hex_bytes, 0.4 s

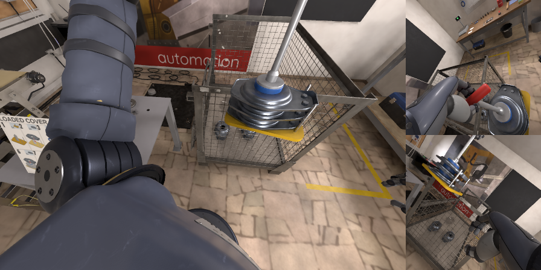R 466 351 80, -5 88 47, -11 -47 87, 30, tips 15 24 125, 24 69 125, 6 69 125, -10 40 66, -21 39 60. L 183 30 356, 0 100 1, -88 0 -48, 9, tips 17 -39 122, 22 -64 125, 4 -62 125, -10 -43 56, -22 -42 51. Base. Head 38 54. Camera 1357, 0 81 59, 100 0 0

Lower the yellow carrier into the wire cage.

7DE83083080D80A803AFC8008008008008008008008008008008008008008008007F08087FF800800800FFF800800800800800800800800800800800800800800800C7D864A56800800
